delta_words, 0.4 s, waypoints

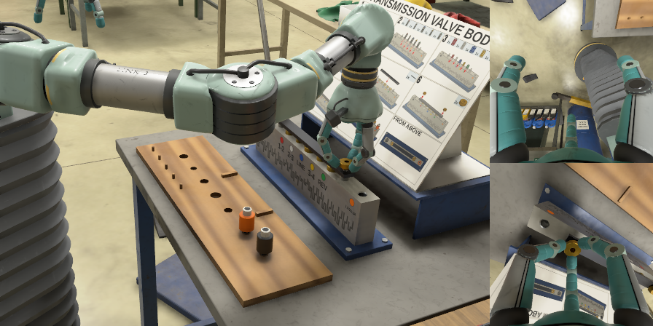R 205 504 955, 0 100 0, -45 0 89, 22, tips 0 -18 146, 19 9 146, -14 9 145. L -369 363 1354, 0 100 0, 79 0 -61, 142, tips 0 82 147, 71 -41 147, -71 -41 147. Base. Camera 644, 2 48 88, 100 -4 0

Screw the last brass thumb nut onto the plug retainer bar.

R down 2 near 1 cw 59 close 15t500511494i483493492m512490493 L right 0 tipaway 0 B500500500
